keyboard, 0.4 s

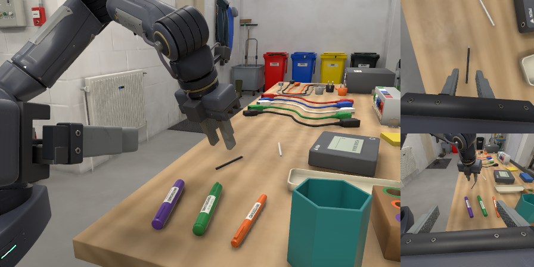R -120 85 271, 36 27 89, 93 -8 -35, 110. L 40 191 590, 32 90 30, 73 -3 -69, 32. Camera 248, 0 29 96, 100 1 0

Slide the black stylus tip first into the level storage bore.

L> a2 f1 s3 j1
